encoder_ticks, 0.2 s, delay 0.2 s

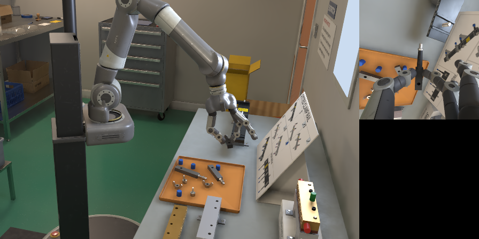R joints 9 11 -34 116 -2 45 -44, 459 -337 116, 21 -18 -96, 93 -25 25, 13, tips 0 -19 175, 30 96 176, 0 17 178, -30 95 176. Torso joints 673. Base. Camera -148 -1534 730, 30 87 -38, 95 -31 5
2151,2168,1661,3369,2025,2566,1543,13,0,-19,175,30,96,176,0,17,178,-30,95,176,673,0,0,2048

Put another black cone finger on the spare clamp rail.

2100,2120,1712,3409,1990,2525,1483,0,0,5,164,30,95,176,0,-19,158,-30,95,176,673,0,0,2048
